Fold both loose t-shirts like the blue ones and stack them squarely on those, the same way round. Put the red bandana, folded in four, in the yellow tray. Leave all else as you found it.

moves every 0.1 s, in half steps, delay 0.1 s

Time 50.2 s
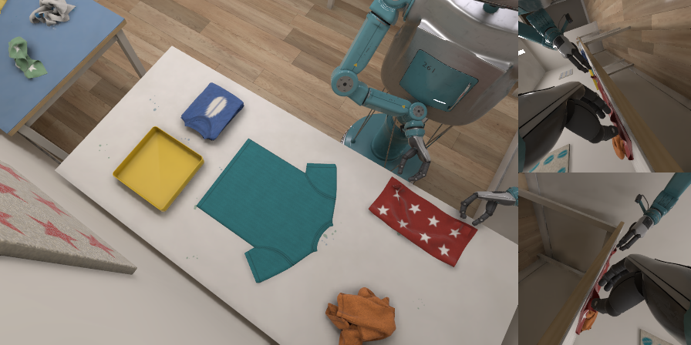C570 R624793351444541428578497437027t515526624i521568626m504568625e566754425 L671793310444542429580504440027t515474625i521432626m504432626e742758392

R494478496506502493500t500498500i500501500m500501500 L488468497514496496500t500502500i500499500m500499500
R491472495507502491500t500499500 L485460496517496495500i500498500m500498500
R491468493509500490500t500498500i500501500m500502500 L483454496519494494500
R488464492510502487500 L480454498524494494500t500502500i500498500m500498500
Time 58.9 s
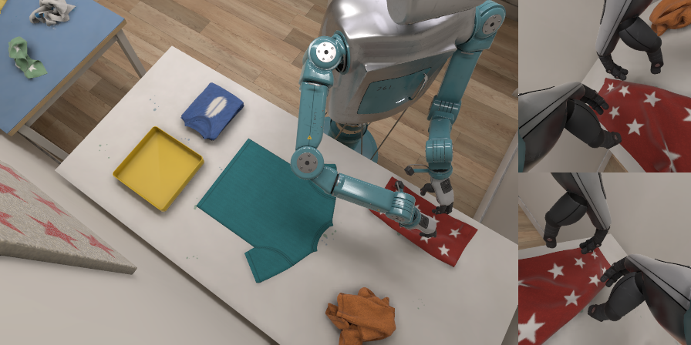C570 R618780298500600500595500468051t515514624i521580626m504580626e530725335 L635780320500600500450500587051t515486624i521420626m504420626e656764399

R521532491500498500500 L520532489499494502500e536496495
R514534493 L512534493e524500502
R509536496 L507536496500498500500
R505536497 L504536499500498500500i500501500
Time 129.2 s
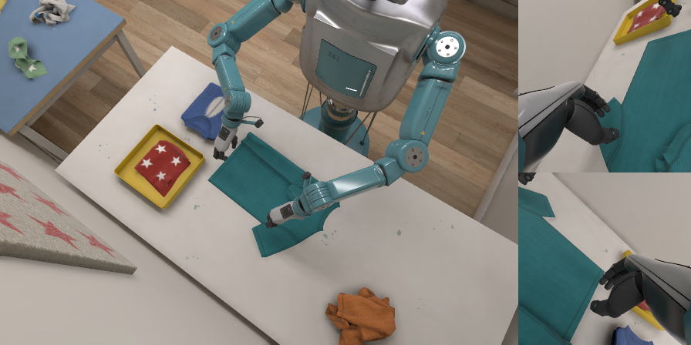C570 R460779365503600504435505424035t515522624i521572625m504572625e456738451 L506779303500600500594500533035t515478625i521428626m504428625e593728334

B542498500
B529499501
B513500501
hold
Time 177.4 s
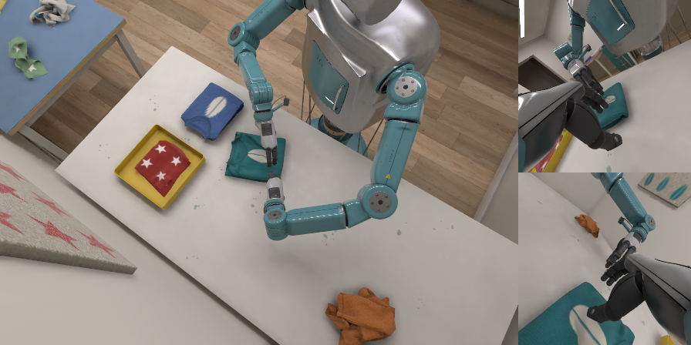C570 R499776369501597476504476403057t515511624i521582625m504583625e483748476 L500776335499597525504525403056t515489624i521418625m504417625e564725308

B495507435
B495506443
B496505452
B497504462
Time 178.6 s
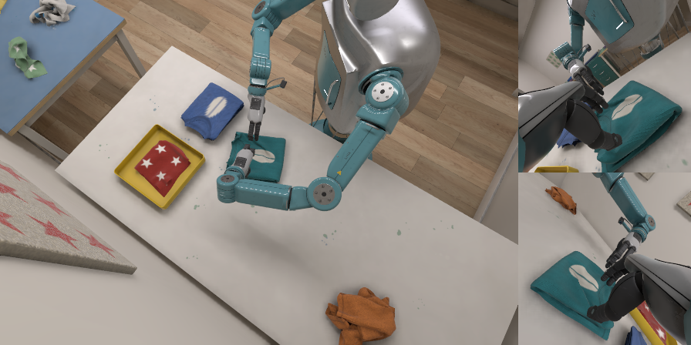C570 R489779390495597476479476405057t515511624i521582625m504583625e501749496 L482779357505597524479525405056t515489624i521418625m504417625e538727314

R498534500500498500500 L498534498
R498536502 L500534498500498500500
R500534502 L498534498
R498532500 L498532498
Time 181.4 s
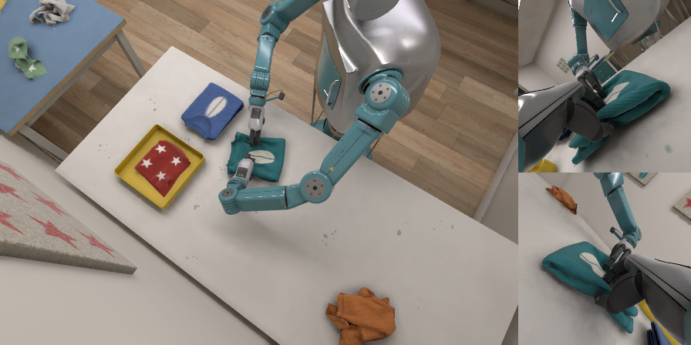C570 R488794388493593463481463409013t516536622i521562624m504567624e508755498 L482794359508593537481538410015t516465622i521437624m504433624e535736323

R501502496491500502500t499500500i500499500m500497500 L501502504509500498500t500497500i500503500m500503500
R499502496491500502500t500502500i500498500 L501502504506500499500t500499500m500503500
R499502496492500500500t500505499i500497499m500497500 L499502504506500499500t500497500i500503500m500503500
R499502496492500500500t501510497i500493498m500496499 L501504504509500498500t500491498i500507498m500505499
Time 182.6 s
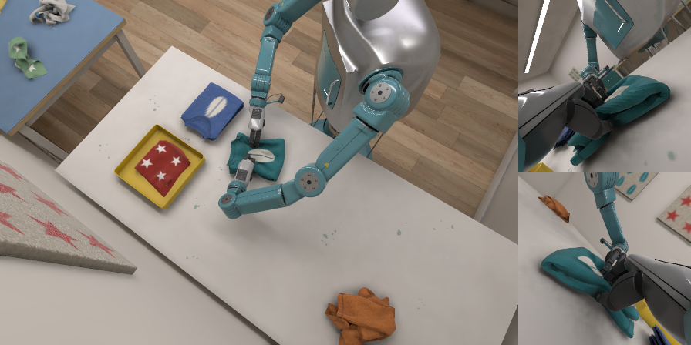C570 R487795385490586451483450415004t516539622i521558624m504559624e510757499 L482795361510587549482550415007t516462623i521440625m504440625e532738328

Rt501513495 Lt501486495i499512496m501506498
Ri500489496m500495499
Rt501514495
hold
Lt501485495
Ri499489496m501495498
L500500500i499512496m500506498
R500496500 L500496500i499513495
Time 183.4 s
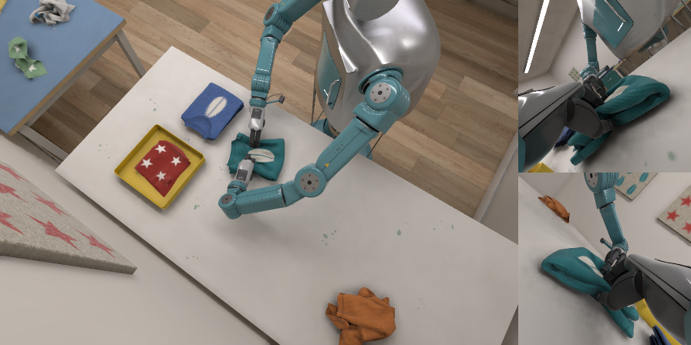C570 R487795385490587451483450415004t516539623i520558625m504558625e510757499 L482795361510587549482550415006t517461623i521440625m504440625e532738328

R500490500i500488496 L500490500
R500482498 L502484500t501485494
R500474498 L502476498500498500500
R500466500500498500500 L502468498e518486471
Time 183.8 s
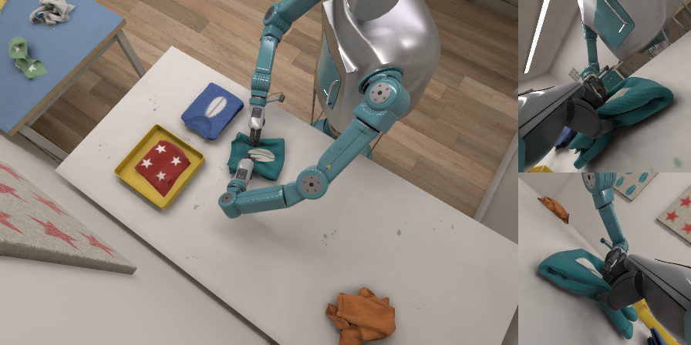C570 R487791385490587451482450415004t516539623i521557625m505558625e510757500 L482791361510587549482550415005t517461623i521440625m504441625e534737325

R500462500500496500500t501515494m500494498 L504462499500496500500e518482469
R498460500500494500500 L504458501500494500500e523484468
R500460502500494500500 L506458501502494500500
R499462504500494500500t501516494 L504462501502494500500
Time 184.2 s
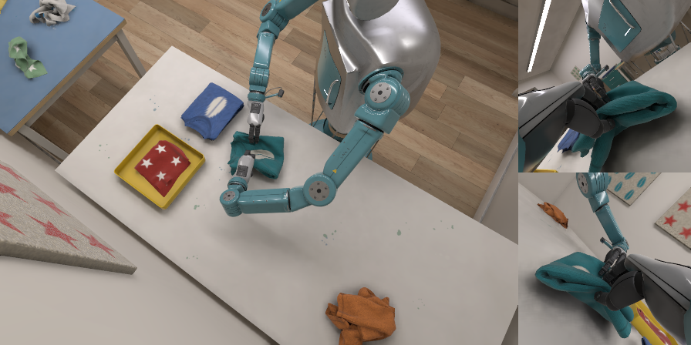C570 R487783385491587451486450415004t517539623i521557625m504558625e506753501 L483783361508587549485550414005t517461623i521440625m504441625e539734318

R495462505500492500500 L504464503500492500500
R492466511500490500500 L502466509500490500500
R489468516500488498500 L499468516502490500500
R486470522500486498500i499488495 L496470522502488500500
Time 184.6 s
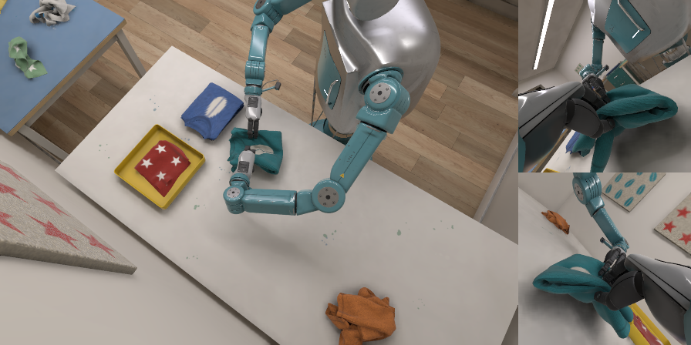C570 R486776388495587450491450414004t517539623i521557625m504558625e499745504 L483776363505587549491550414005t516461623i521440625m504441625e543732314

R481470527500484500500 L493470525500486500500
R475474534500484500500 L492472531500484500500
R468476539500484500500e473438525 L489474537502482500500
R463476542500482498500e495478524 L488476542502480500500
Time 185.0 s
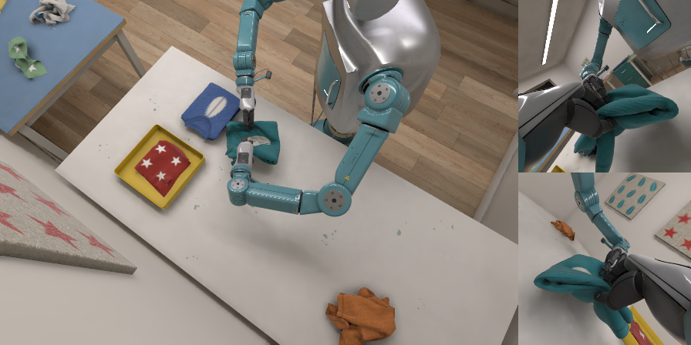C570 R481770394500587450501450413003t517539623i521557625m504558625e492731509 L481770369499587550501550413005t516461623i521440625m504441625e547731311

R467478543500480498500 L487478544500480500500
R472482541500480500500 L487484544500480500500e505494495
R475486536500482500500 L489488539502482500500
R479492526500486500500 L490492529502486500500
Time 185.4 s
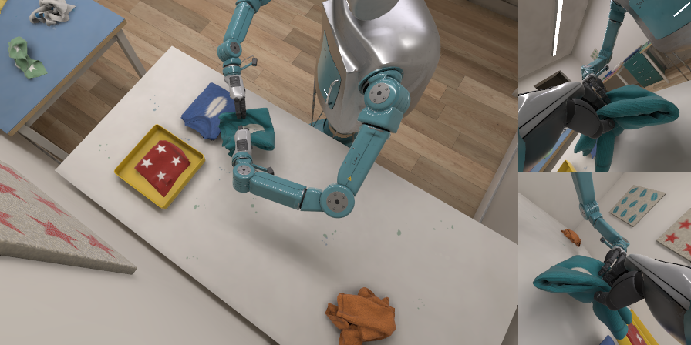C570 R475766403507587451513450414003t517539623i521557625m504558625e493732512 L478766379492587549513550414005t515461623i521440625m504441625e548730310

R484496519500490500500 L494496519500492500500t502485494
L496498511500496500500
hold
hold
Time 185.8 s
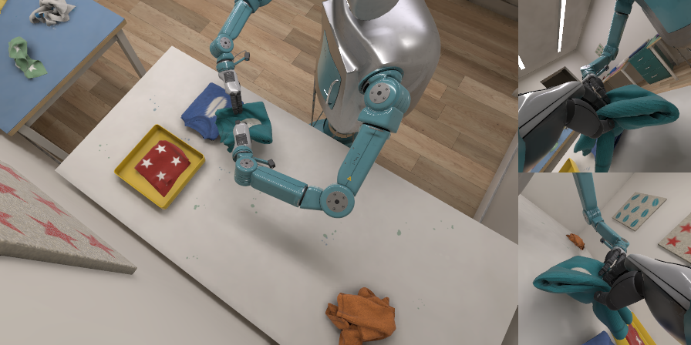C570 R473766406509587451517450415003t517539623i521557625m504557625e494733512 L477766381491587549517550415005t515461623i521441625m504441625e548731310

hold
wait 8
B501496504
B503488512
B506478522
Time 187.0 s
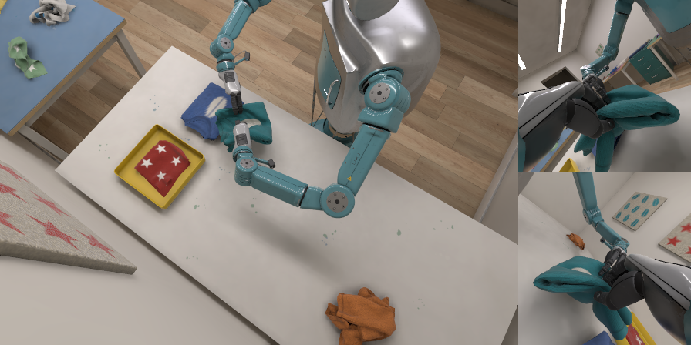C570 R473766405510587451517450415003t517539623i521557625m504557625e491733513 L477766381490587549517550415005t515461623i521441625m504441625e549731312

B508469531
B511461540
B513454547
B515448554
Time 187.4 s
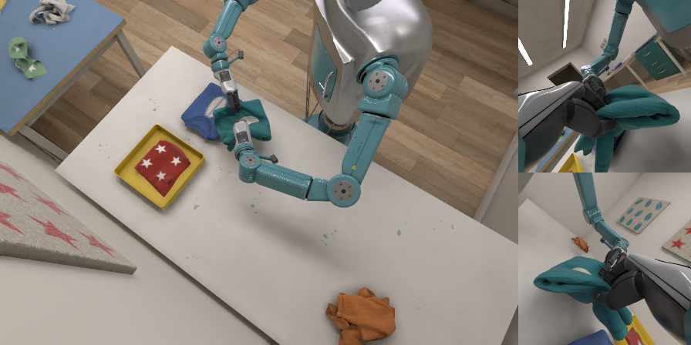C570 R469766407515587453526450417003t518539623i521557625m504557625e475732516 L476766384485587548526550417005t515461623i521441625m504441625e555731323

B517444559
B519440563
B520437566
B520435568
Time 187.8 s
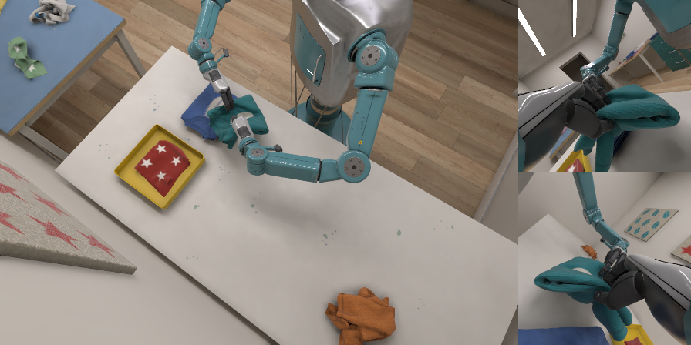C570 R462766410523587456541450423003t518539623i521557625m504557625e447733518 L474766388476587544541550424005t514461623i521441625m504441625e563731343

Lm500506497 B520435568
B520436566
B519439563
B518443559
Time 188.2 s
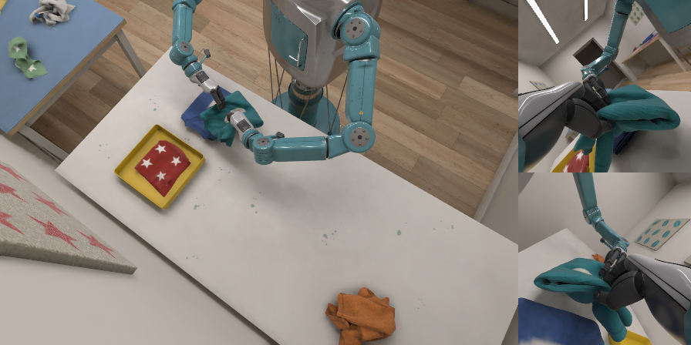C570 R454766411532587462556450434003t518539623i521557625m504557625e417733513 L470766392468587538556550434005t514461623i521441625m504441625e566731366

B516448555
L501500499 B513454548
B511461541
B509468533
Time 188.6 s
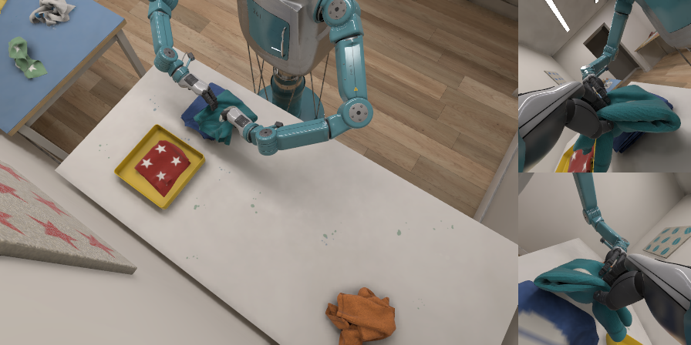C570 R448766410538587467566450443003t518539623i521557625m504557625e397733506 L466766394462587533566550443005t513461623i521441625m504441625e566731383

B506477524
B503486514
hold
hold
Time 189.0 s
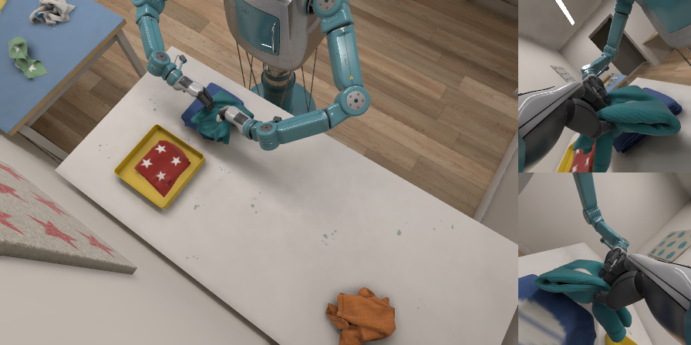C570 R445766410540587470569450448003t519539623i521557625m504557625e390733503 L465766395460587530569550448005t513461623i521441625m504441625e565731389

hold
hold
hold
hold
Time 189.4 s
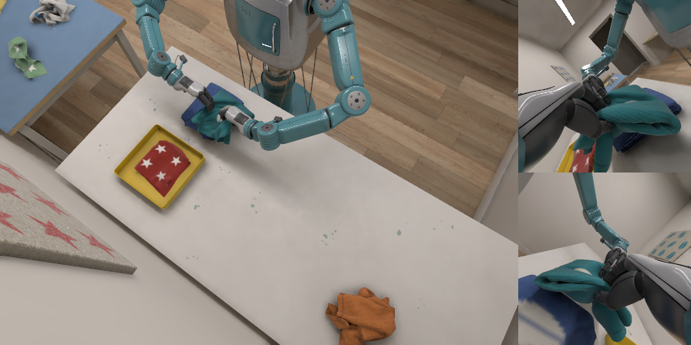C570 R446766410540587470569450447003t519539623i521557625m504557625e390733503 L465766395460587530569550447005t513461623i521441625m504441625e565731389

hold
hold
R494500502 L494500502
R488500507502500499500 L488500507502500499500
R480500510503500498500 L480500510503500498500
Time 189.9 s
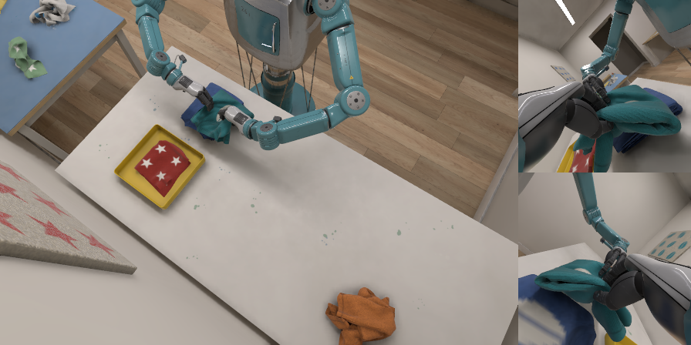C570 R444766410540587470569450447003t519539623i521557625m504557625e390733504 L464766396461587531569550448005t513461623i521441625m504441625e564731389

R477500513505498496500 L477500513505500496500
R473500513505498496500 L474500515505498496500
R469500516505500496500 L471500517505498496500
R466502518506500495500 L469500519505498496500
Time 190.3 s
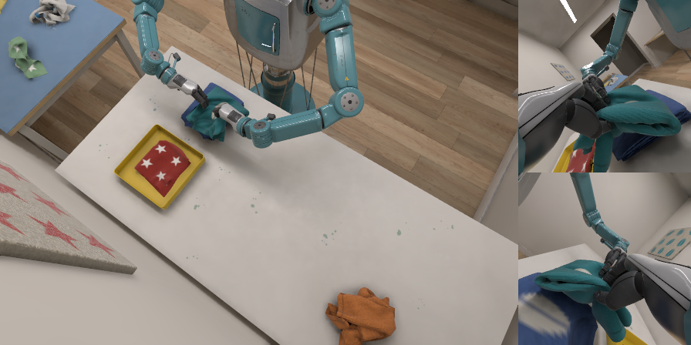C570 R439766413542587473568450446003t519539623i521557625m504557625e389733507 L459766399463587534571550450005t513461623i521441625m504441625e559732388

R467502520506498495500 L467502520506500495500
R471502517506498495500 L469502519506500495500
R472502516506500495500 L473502518505498496500
R478504514505500496500 L478502514505498496500
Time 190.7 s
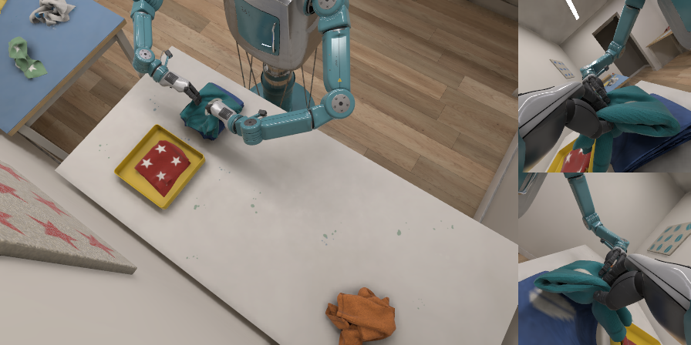C570 R432766417545586477566450444003t519539623i521557625m504557625e388733510 L452766403465586537573550452005t513461623i521441625m504441625e553733388

R483504513505500496500 L483504513505500496500
R486508511505500496500 L486508511505500496500
R487514510505498496500 L489514511505500496500
R492524509505498496500e501502502 L491524512505498496500e490504503
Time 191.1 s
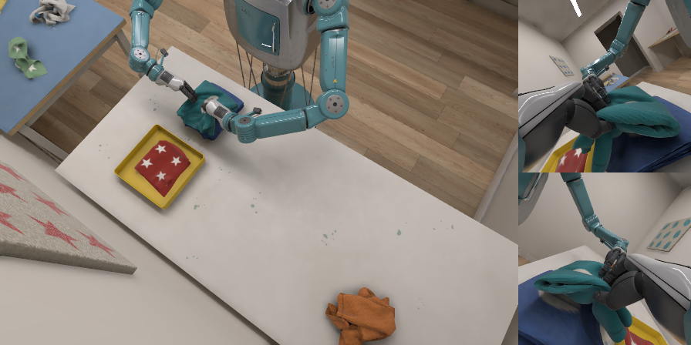C570 R429768420548586480565450443003t519539623i521557625m504557625e388733511 L449768405468586540574549454005t513461623i521441625m504441625e549735389

R496534511505500496500 L496534511
R501536512502500499500 L502536509
R507534512498500501500 L507536512
R510530513496500505500 L511530514495500504500
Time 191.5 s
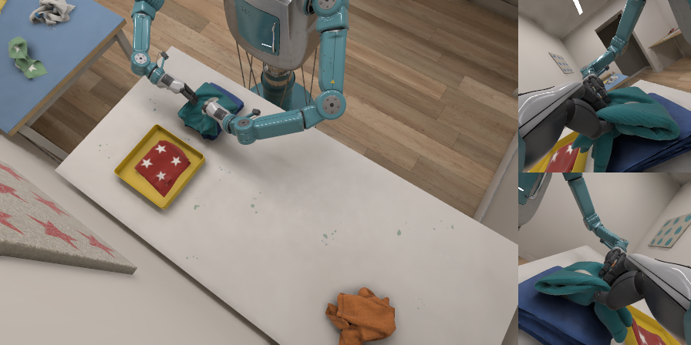C570 R429775422549585481565450442003t519539623i521557625m504557625e389736513 L449775408468586541575549455005t513461623i521441625m504441625e549737390

R512530516493500508500 L512528516492500506500
R512528516490500507500 L511526514492500506500
R510524513492500506500 L510524513492500506500
R507518510494500505500 L510520510492500506500
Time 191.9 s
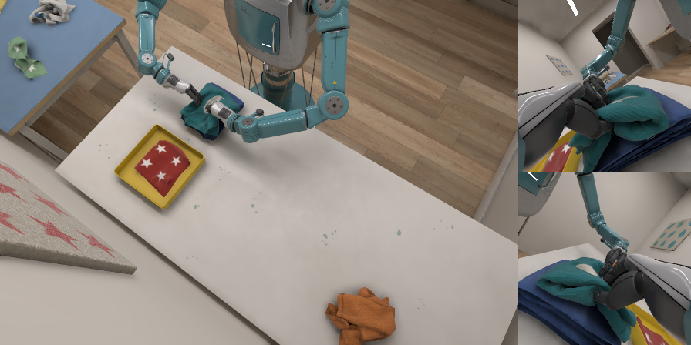C570 R431781425545586477567450445003t519539623i521557625m504557625e390738517 L451781411465586536573550452005t513461623i521441625m504441625e553740392

R506516508494500505500 L508516507494500505500
R505514506494500505500 L505516506495500504500
R505514506494500505500 L504514505495500504500
R504510505495500504500 L504512505495500504500
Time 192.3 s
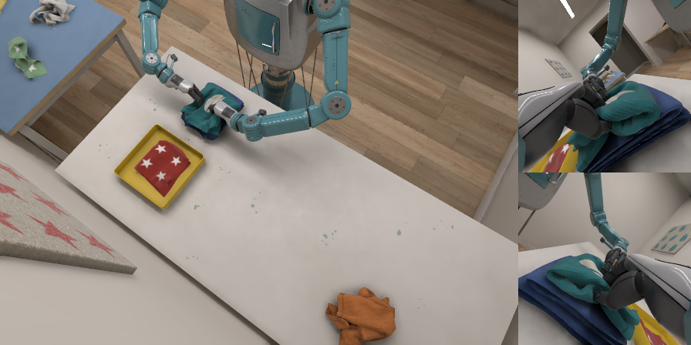C570 R432784427542587472569450447003t519539623i521557625m504557625e391740519 L452784412461587532571550450005t513461623i521441625m504441625e555742394

R504508505495498504500 L504510505495500504500m500506498
R502510503 L502510503
R502510503498500501500 L502510503497500500500
hold
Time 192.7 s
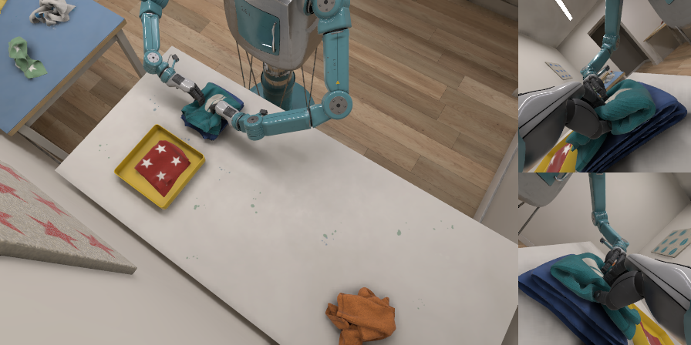C570 R433784427540586470570450449003t519539623i521558625m504557625e391740520 L453784412459586530570550449005t513461623i521441625m504441625e556742394

L501508502
hold
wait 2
R501504502504500499500 L501504502503502498500
R500498500509500496500 L498498501508502494500
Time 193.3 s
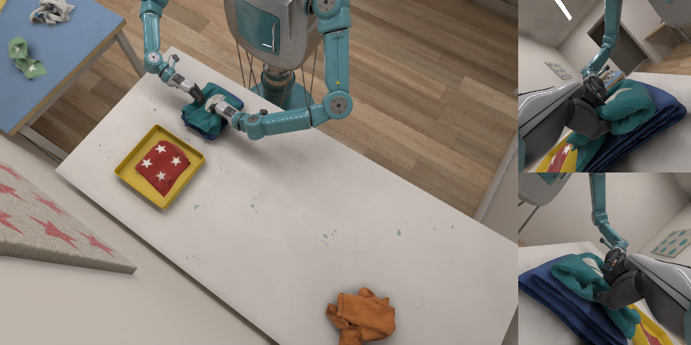C570 R432784427540587470569450448003t518540623i521558625m504557625e391740520 L453784412460586530570550449005t513461623i521441625m504441625e556742394

R498492501513498490500 L496492501511500489500
R498486501516498488500 L497486502515500486500
R497484500519500485500e494486482 L496484501519500485500
R496486498519500485500 L494486499521500484500
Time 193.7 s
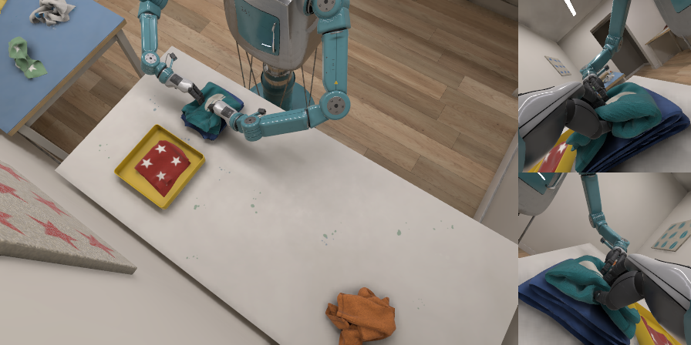C570 R432782428548586480566450443003t518539623i521558625m504557625e390739518 L452782413467586539574549454005t513461623i521441625m504441625e553741393

R494490499519500485500 L496490498519500485500e478488491
R496494498519500485500 L497494500519500485500
R496494498519500485500 L497494500519500485500
R497496500519500485500 L497496500519500485500
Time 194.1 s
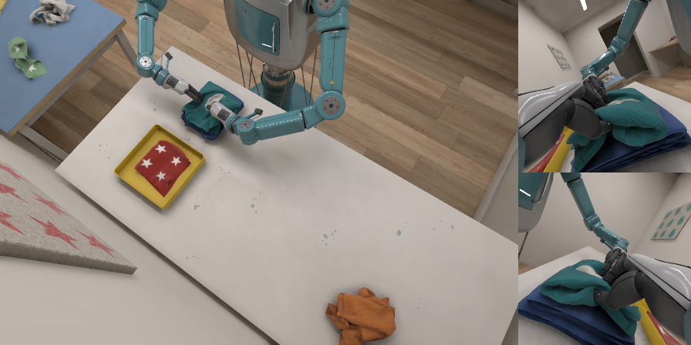C570 R432780428557582492560452436003t518539623i521558625m504557625e390738513 L452780413477583551579547461005t513461623i521441625m504441625e548739392

R497498500519500485500 L497498500518500484500
R499498498519500485500 L497498500518500484500
R499498498519500485500 L497500500519500485500
R500500500517500487500 L497500500517500487500
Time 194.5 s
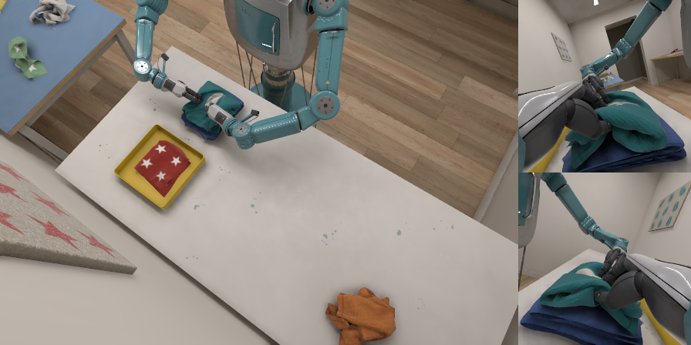C570 R432779428565576503555455430003t518539623i521558625m504557625e391738509 L452779414486577563584543467005t512461623i521441625m504441625e544739392

R500500500513500490500 L500500500513500490500
R500500500510500493500 L500500500510500493500
R500500500
hold
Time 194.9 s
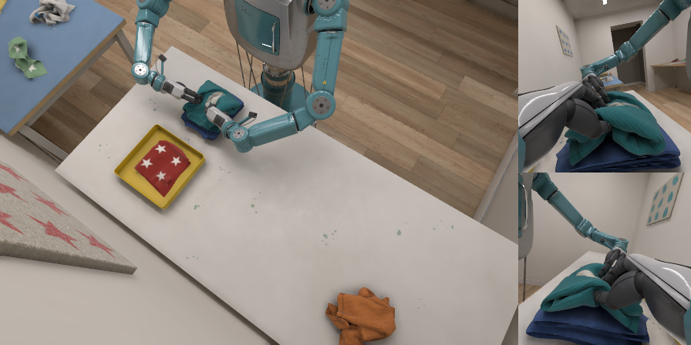C570 R432779428570571509553458426003t518539623i521558625m504557625e392738507 L452779414490573568587540470005t512461623i521441625m504441625e541740392

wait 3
R500502500497500502500 L500500500497500502500
R500502500492500506500 L500502500492500506500
R501504502486500511500 L501504502486500511500
R501504502481500515500e490496520 L501504502481498515500
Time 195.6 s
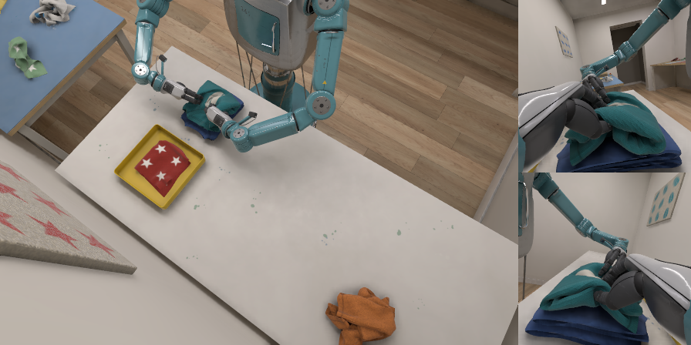C570 R432780428567574506554456428003t518539623i521558625m504557625e392738509 L452780414488575565585541468005t512461623i521441625m504441625e543740392

R501504502478500517500 L501504502478500517500
R501504502478500517500 L503506500478500517500i499512496e520498497
R501504502478500517500 L501506502481500517500
R501506502478500517500 L501506502481500517500
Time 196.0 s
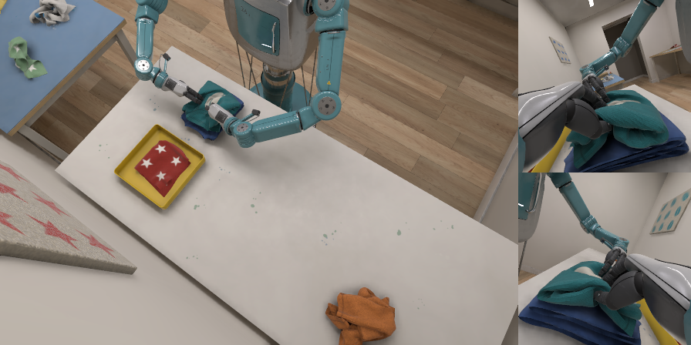C570 R432781428558581493560452435003t518539623i521558625m504557625e390738514 L452781413478582552580546462005t513461623i521442625m504441625e548740392

R501506502479500516500 L501506502478500517500t504484494
R500506500479500516500 L500506500478500517500
R501506502478500517500 L501506502479500516500
R501506502479500516500 L501506502479500516500m501507497
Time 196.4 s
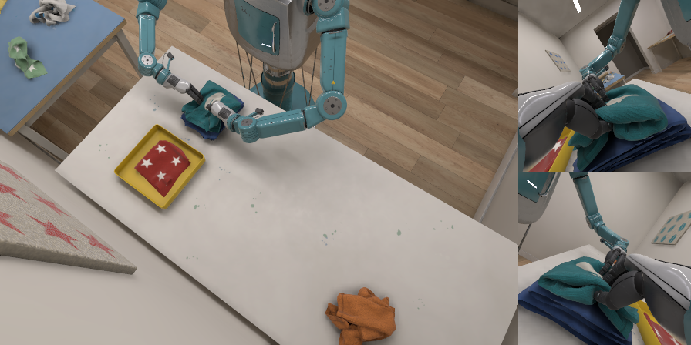C570 R432782428548586480566450443003t518539623i521558625m504557625e390739518 L451782413467586539574549454005t513461623i521442625m504441625e552741393

R501504502484500512500 L501506502483500513500
R501504502489500509500 L500506500489500509500
R500502500494500505500 L500504500495500504500t504484494
L500502500
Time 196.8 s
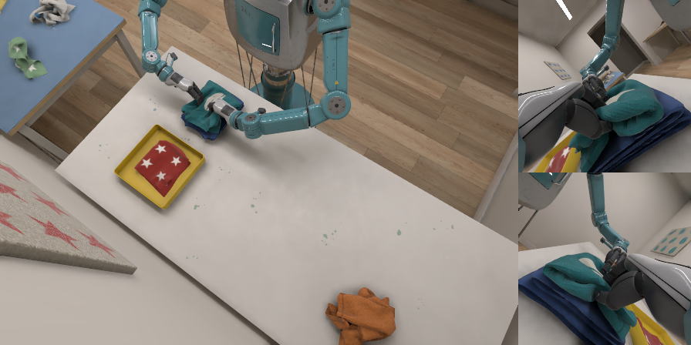C570 R431783428540587471570450448003t518539623i521558625m504557625e390740521 L451783413460587530570550449005t513462623i521442625m505441625e554742394

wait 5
R500502500
hold
hold
hold
R500500500502500503500t499514495i500489496m500496498 L502500499497500500500t504486495i500511496m500506498
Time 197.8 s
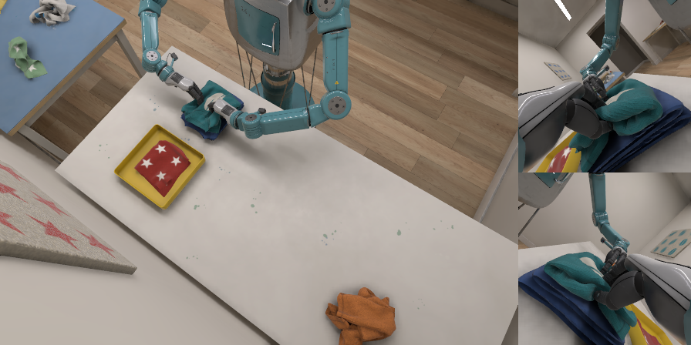C570 R431783428540587470570450449003t518539623i521558625m504557625e390740521 L451783413460587530570550449005t513462623i521442625m505441625e555742394

R497498502504500505500t498506498i500495498m500499499 L503498498495500496500t503494498i500505498m500502499
R494496502504500505500t497493500i500504500m500506500e490484497 L505498496495500494500t502506501i500496500m499496500
R494496502504500505500t497494501m500504501 L505500496497498492500i500497500m500498500
R497498502505500506500t497487501i500509501m500509501 L504498495495498494500t502512501i500491500m500492500
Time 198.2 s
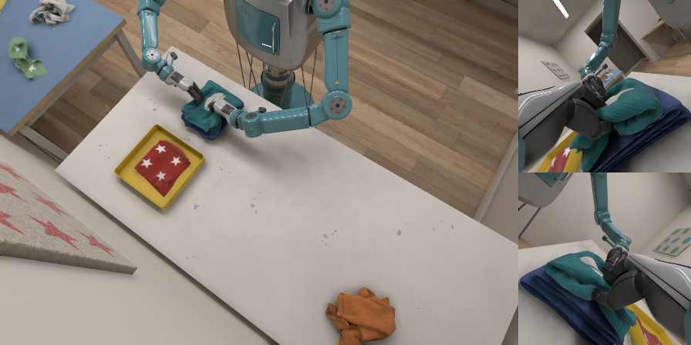C570 R431783428537589472571454447008t517536623i521559625m504560625e389737521 L452783413463589527571546447010t514465624i521440625m504439625e555740392

R497498502505500506500t498493501i500505501m500504501 L503498498495500494500t501506501i500495501m500496500e499482488
R495498504505500506500t499492500i500507500m500507500 L503498498496502495500t500508500i500490500m500492500
R495498504505500506500t500499500i500501500m500501500 L505498496496500495500t500502500i500497500m500498500
R495498504504500505500t500494500i500506500m500506500 L505498496495500494500t500507500i500494500m500494500
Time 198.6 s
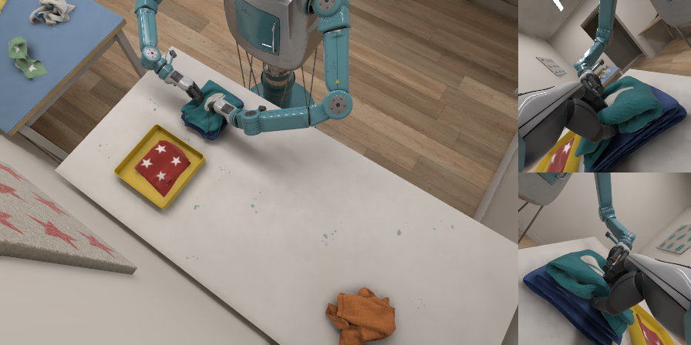C570 R430783429533591476573459446026t515526624i521567625m504567626e387735520 L453783412466591525573542446027t515474624i521431625m504432625e555737390

R497498502504500505500t500498500i500502500m500502500 L505498496495500494500t500502500i500499500m500499500
R495498504505500506500t500493500i500507500m500507500 L503498498495500494500t500507500i500495500m500494500
R495498504505500506500t500498500i500501500m500501500 L503498498495500494500t500502500i500499500m500498500
R495498504505500506500t501494500i500506500m500506500 L505498496495500494500t500507500i500494500m500493500
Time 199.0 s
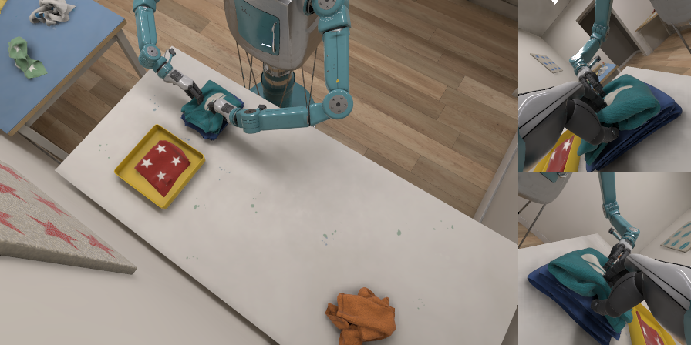C570 R428782430529593478575464445035t515522624i521572626m504572626e386733520 L454782411471593521575536445037t515479624i521427625m504427625e554734389

R497500502504500505500t501498500i500501500m500502500 L505498496496500495500t500502500i500499500m500498500
R497500502504500505500t500493500i500507500m500507500 L505500496496500495500t500507500i500494500m500494500
R495500504505500506500t500498500i500501500m500501500 L505500496495500494500t500502500i500499500m500499500
R495498504505500506500t500494500i500506500m500506500 L503500498495500494500t500507500i500493500m500494500
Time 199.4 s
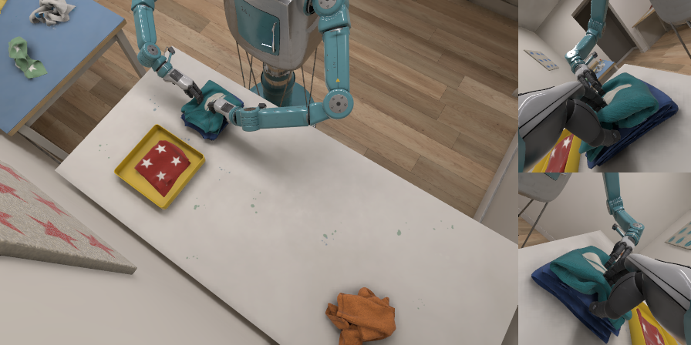C570 R428782431525595481576468444045t515517624i521577626m504577626e385731520 L455782410474595518577531444047t515484624i521422625m504422625e554733388

R494498505504500505500t500498500i500501500m500501500 L505498496496500495500t500502500i500498500m500499500
R484488512502500503500t500493500i500507500m500507500 L514490489499500496500t500506500i500494500m500494500
R476478518502502503500t500494500i500506500 L524480482
R479474519502508503500 L522476483499494498500
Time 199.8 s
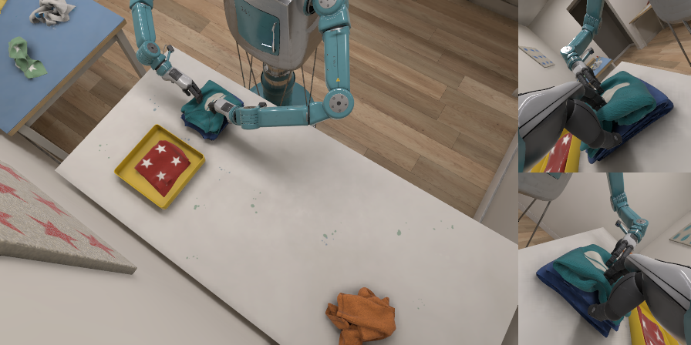C570 R425781433522596483577472443055t515512624i521582626m504582626e384728522 L458781408478596516578528443056t515489625i521417626m504417626e556730387

R485476514502516503500t500499500i500501500 L517476489498488497500
R491476512504518502500t500499500 L512478493496484495500
R494478509504518502500 L510478497498484494500
R497478510502518503500 L510478500499484496500e517472492
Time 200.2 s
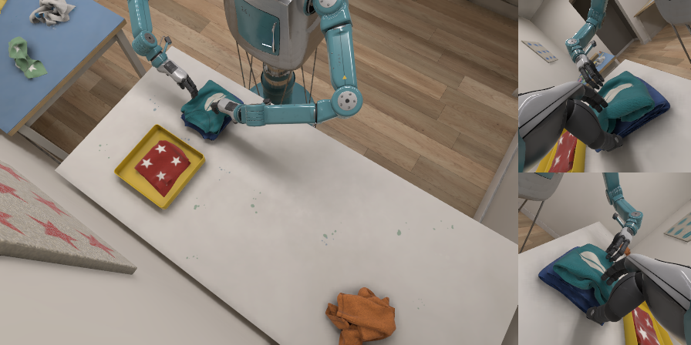C570 R422775436518597484571476434061t515509624i521584626m504585626e382724527 L461776406479597513583524450061t515491624i521415625m504415625e561726386

R497478510502518503500t500501500 L512478499499484496500
R500478510504518502500e492474516 L511478501496484495500
R502480509505518504500 L510480503496484495500
R503480510504518505500 L506480505499484496500
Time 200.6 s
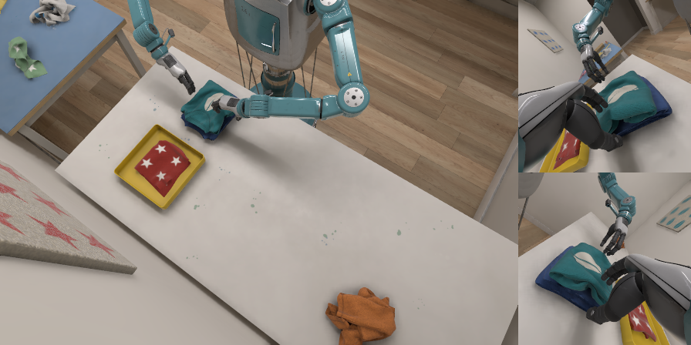C570 R421771438514598484562479424060t515509624i521584626m504585626e380719531 L464771406481598509589521460061t515491624i521415625m504415625e564721384

R504482509502518503500 L506480505499486496500t501500500
R505486506504514502500 L506484508498488497500
R504492505503510500500 L504488505499492498500
R504496502 L501494502499496498500
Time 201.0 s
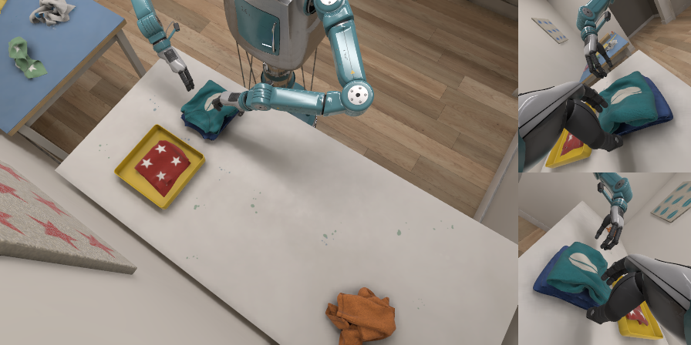C570 R422767439510598485553482417060t515509624i521584626m504585626e380717533 L465767407483598506593518469061t515491624i521415625m504415625e566719384

hold
R500500500 L500500500
hold
B499501500
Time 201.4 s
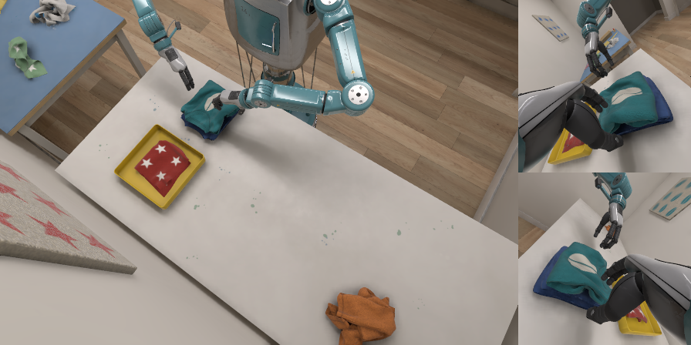C570 R422767439510598485552482416060t515509624i521584626m504585626e380717533 L465767407484599505594517469061t515491624i521415625m504415625e566719384

B490501500
B475500500
B463500500
B460500500
